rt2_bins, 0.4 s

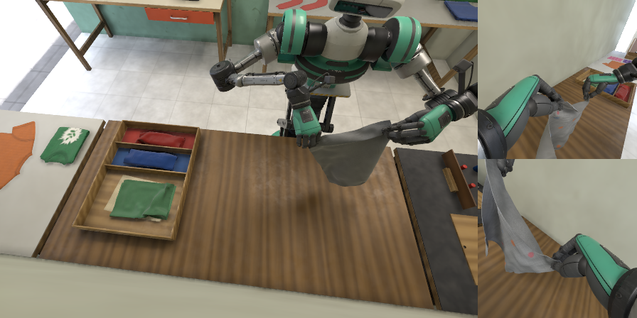R 457 -108 340, 13 27 -95, 95 26 20, 0, tips 16 43 124, 23 52 126, 6 48 126, -13 47 122, -28 49 109. L 460 83 452, -17 -66 -73, -87 45 -21, 0, tips 13 -44 125, 21 -53 127, 9 -53 128, -12 -47 122, -27 -49 110. Base. Camera 886 -318 962, -48 -5 -88, -11 99 1

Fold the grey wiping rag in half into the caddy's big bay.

0 132 125 150 105 116 121 255 128 128 128 128 128 128 128 128 128 128 128 128 128 128 128 132 135 127 112 141 140 255 128 128 128 128 128 128 128 128 128 128 128 128 128 128 128 128 128 128
